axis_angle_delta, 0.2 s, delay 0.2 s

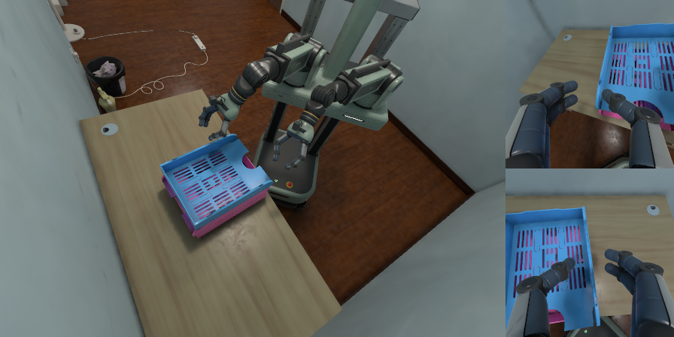R 533 -420 267, 39 -46 -80, -71 -70 7, 43, tips 0 -30 145, 12 30 146, -12 30 146. L 567 -143 267, 74 -24 -62, -46 -86 -22, 35, tips 0 26 145, 12 -25 146, -12 -26 146. Camera 1017 -233 894, -52 0 -85, -25 96 15

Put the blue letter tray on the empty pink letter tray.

done
